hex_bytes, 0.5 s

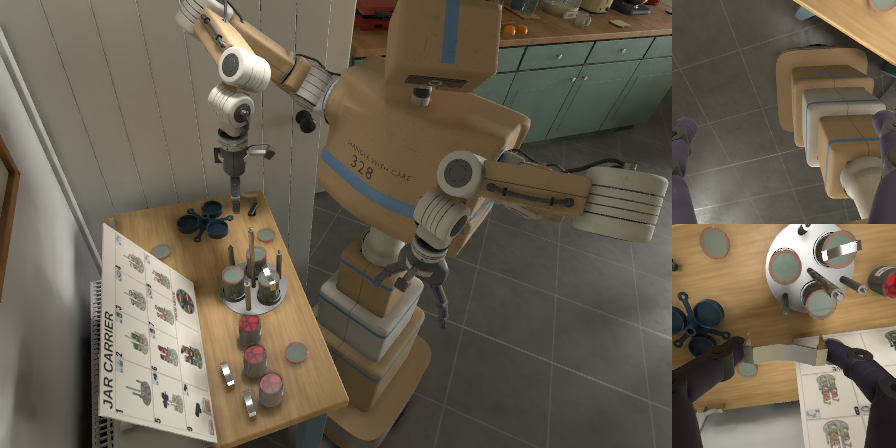R -162 673 749, -2 100 0, 16 0 -99, 53, tips 0 -34 146, 0 35 146. L 213 681 493, 0 100 0, -80 0 61, 126, tips 0 75 146, 0 -74 147. Base. Camera 955, 7 70 71, 99 -10 0

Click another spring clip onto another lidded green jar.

9A4803C5F7F3802469B378008008008008008008077FB803800800800000800800800800800800800800800
